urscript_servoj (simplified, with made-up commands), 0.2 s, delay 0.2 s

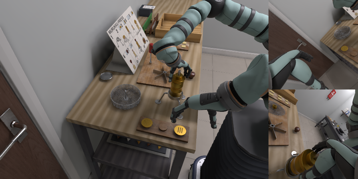R joints 116 33 -103 81 -97 131 -26, 441 -84 183, -1 1 -100, -75 -66 0, 71, tips 13 -3 104, 18 81 106, 4 81 105. L joints 102 103 -61 139 121 -94 93, 381 261 319, 0 0 -100, -100 0 0, 81, tips 13 10 103, 18 -89 104, 3 -90 105. Torso joints 233. Base. Camera 440 589 709, 22 -70 -68, -96 -28 -2
right: servoj([2.0240, 0.5703, -1.7995, 1.4177, -1.6983, 2.2866, -0.4572])
right: rq_move(32)
right: set_thumb([0.013, -0.003, 0.104])
right: set_index([0.018, 0.081, 0.106])
right: set_middle([0.004, 0.081, 0.105])
left: servoj([1.7791, 1.8054, -1.0597, 2.4330, 2.1033, -1.6456, 1.6154])
left: rq_move(0)
left: set_thumb([0.013, 0.010, 0.103])
left: set_index([0.018, -0.089, 0.104])
left: set_middle([0.003, -0.090, 0.105])
set_torso([0.233])
set_base([0.000, 0.000, 0.0000])

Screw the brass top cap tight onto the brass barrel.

right: servoj([2.1841, 0.5608, -1.8919, 1.7091, -1.9126, 2.0754, -0.9327])
right: rq_move(31)
left: servoj([1.7797, 1.8026, -1.0597, 2.4323, 2.1031, -1.6470, 1.6178])
set_base([0.000, 0.000, -0.0001])
